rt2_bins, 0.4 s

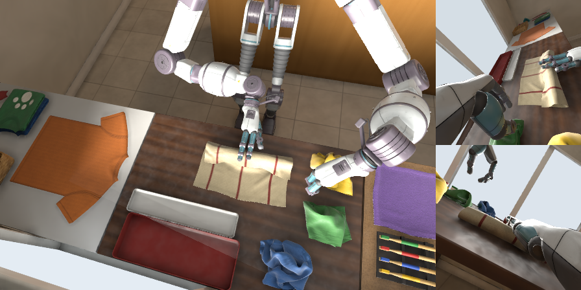R 592 49 764, 53 6 -85, 85 -3 53, 33, tips 73 128 91, 37 175 123, 6 189 126. L 752 313 942, 0 1 -100, -58 81 1, 30, tips 22 -33 153, 30 -84 155, 6 -83 155. Base. Camera 1101 118 1812, -42 -17 -89, -26 96 -7

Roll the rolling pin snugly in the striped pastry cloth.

0 130 131 121 138 129 128 184 128 128 128 128 128 128 128 128 128 128 128 128 128 128 128 190 128 128 128 128 128 128 128 128 128 128 128 128
